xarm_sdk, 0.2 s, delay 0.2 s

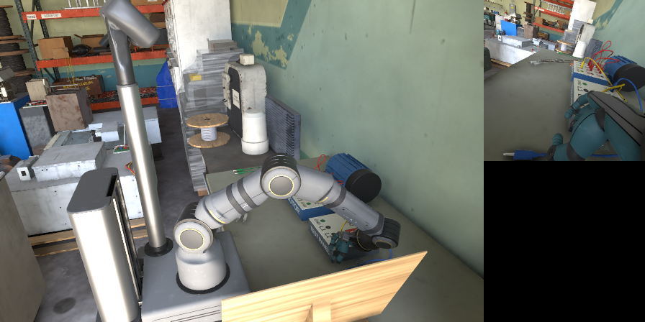R 444 -9 78, -48 13 -87, 26 96 0, 18, tips 14 18 91, 14 61 92, 6 36 62. Base. Camera 35 -741 764, 19 89 -41, 97 -23 -6
arm.set_servo_cartesian([444.3, -8.8, 77.5, 179.9, -29.6, 164.8])
arm.set_gripper_position(187)
arm.move_thumb(13.8, 18.0, 90.6)
arm.move_index(13.8, 60.6, 91.5)
arm.move_middle(5.7, 36.2, 62.5)
base.move(0.0, 0.0, 0.0)

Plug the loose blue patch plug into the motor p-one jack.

arm.set_servo_cartesian([417.9, -25.4, 32.0, 180.0, -34.8, 171.7])
arm.set_gripper_position(189)
arm.move_thumb(14.1, 17.6, 90.2)
arm.move_index(13.8, 61.0, 91.4)
arm.move_middle(5.7, 36.2, 62.6)
